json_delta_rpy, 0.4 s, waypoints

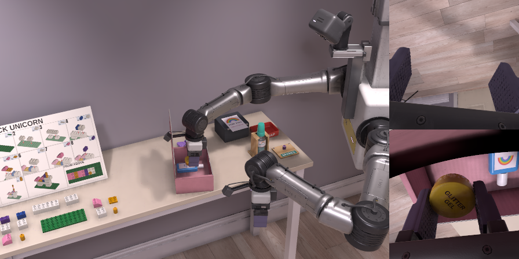R 665 7 113, 8 1 -100, 17 -99 0, 44. L 428 407 215, 0 0 -100, 0 -100 0, 94. Base. Camera 506 1574 1281, 8 -83 -55, -100 -7 -4

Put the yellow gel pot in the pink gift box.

{"right": {"position": {"x": 3.2, "y": 5.4, "z": -4.6}, "rotation": {"roll": 0.0, "pitch": 0.4, "yaw": -0.1}, "grip": 0.42}, "left": {"position": {"x": 0.2, "y": -0.6, "z": -0.2}, "rotation": {"roll": -0.1, "pitch": 0.0, "yaw": 0.0}}, "base": {"forward": 0.1, "left": 0.2, "turn_left": 0.0}}
